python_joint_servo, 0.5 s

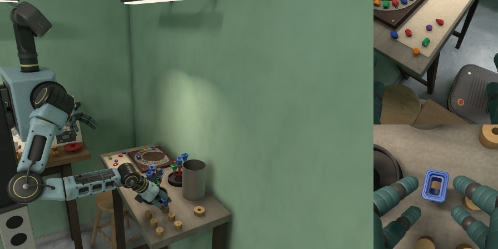R joints -40 24 25 120 43 -49 76, 372 -404 59, 64 4 -77, 6 -100 0, 34, tips 19 -25 131, 19 25 131, -19 25 131, -19 -25 131. L joints -34 26 34 122 -88 89 -164, 312 283 156, 28 -76 -59, -93 -37 5, 112, tips 19 66 131, 19 -66 131, -19 -66 131, -19 66 131. Torso joints 830. Base. Camera -127 -1200 741, 57 74 -36, 80 -61 2
right.servo_j([-0.698, 0.422, 0.431, 2.097, 0.742, -0.849, 1.328])
right.gripper.move(0.034)
right.move_thumb(0.019, -0.025, 0.131)
right.move_index(0.019, 0.025, 0.131)
right.move_middle(-0.019, 0.025, 0.131)
right.move_ring(-0.019, -0.025, 0.131)
left.servo_j([-0.592, 0.462, 0.593, 2.121, -1.542, 1.552, -2.856])
left.gripper.move(0.112)
left.move_thumb(0.019, 0.066, 0.131)
left.move_index(0.019, -0.066, 0.131)
left.move_middle(-0.019, -0.066, 0.131)
left.move_ring(-0.019, 0.066, 0.131)
torso.move(0.830)
base.move(0.000, 0.000, 0.000)

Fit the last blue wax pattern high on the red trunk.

right.servo_j([-0.690, 0.421, 0.414, 2.062, 0.746, -0.821, 1.305])
